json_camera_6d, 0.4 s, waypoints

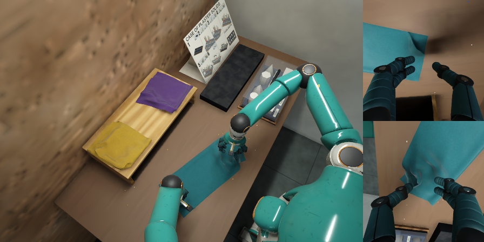R 224 132 1109, 3 53 85, -95 -24 18, 43, tips 0 -31 145, 12 30 147, -12 30 146. L -25 328 993, 3 51 86, -68 64 -35, 35, tips 0 27 145, 12 -25 146, -12 -25 147. Base. Camera 1121, -4 -51 -86
{"right": {"position": [0.224, 0.132, 1.109], "rotation": [-0.298, 0.815, -0.497, -0.954, -0.240, 0.178], "gripper": 0.043, "thumb": [0.000, -0.031, 0.145], "index": [0.012, 0.030, 0.147], "middle": [-0.012, 0.030, 0.146]}, "left": {"position": [-0.025, 0.328, 0.993], "rotation": [0.734, 0.573, -0.364, -0.678, 0.644, -0.354], "gripper": 0.035, "thumb": [0.000, 0.027, 0.145], "index": [0.012, -0.025, 0.146], "middle": [-0.012, -0.025, 0.147]}, "base": [0.000, 0.000, 0.000]}

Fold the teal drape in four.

{"right": {"position": [0.209, 0.132, 1.107], "rotation": [-0.435, 0.771, -0.465, -0.900, -0.359, 0.247], "gripper": 0.040, "thumb": [0.000, -0.029, 0.145], "index": [0.012, 0.029, 0.147], "middle": [-0.012, 0.029, 0.146]}, "left": {"position": [-0.020, 0.329, 0.999], "rotation": [0.748, 0.560, -0.356, -0.663, 0.655, -0.362], "gripper": 0.037, "thumb": [0.000, 0.027, 0.145], "index": [0.012, -0.026, 0.147], "middle": [-0.012, -0.026, 0.146]}, "base": [0.000, 0.000, 0.000]}
